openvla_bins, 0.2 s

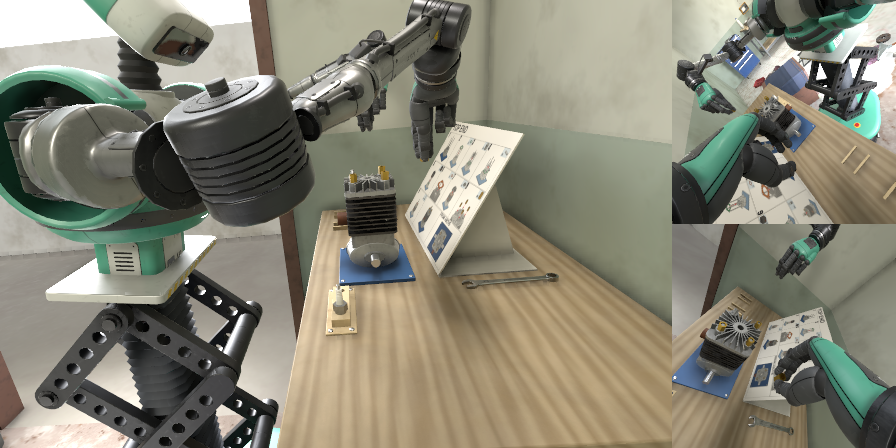R 152 -124 659, 13 89 43, 14 -44 88, 4, tips 15 39 124, 24 58 125, 6 57 124, -10 43 56, -22 41 51. L 83 -256 993, 9 95 30, 34 -31 89, 20, tips 15 -30 124, 24 -65 126, 7 -64 125, -10 -40 66, -21 -39 59. Base. Camera 347, -9 -95 -30

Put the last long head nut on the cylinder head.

110 122 146 124 100 118 0 128 127 128 128 128 128 128 128 128 128 128 128 128 128 128 128 128 128 128 128 128 53 128 128 128 128 128 128 128 128 128 128 128 128 128 128 128 128 128 128
